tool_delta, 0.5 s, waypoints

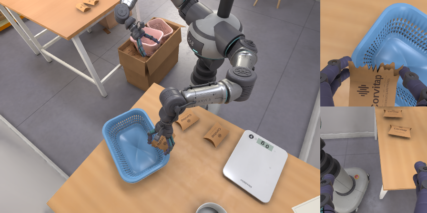R -56 515 608, 65 59 -48, -57 -4 -82, 83, tips 0 -50 96, 8 49 97, -8 49 97. L -22 553 189, -25 87 -43, -87 0 50, 52, tips 0 34 96, 8 -29 97, -8 -30 97. Camera 699, -3 85 52, 100 3 0

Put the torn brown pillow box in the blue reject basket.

L503588509477514534485t500490500i500506500m500508500
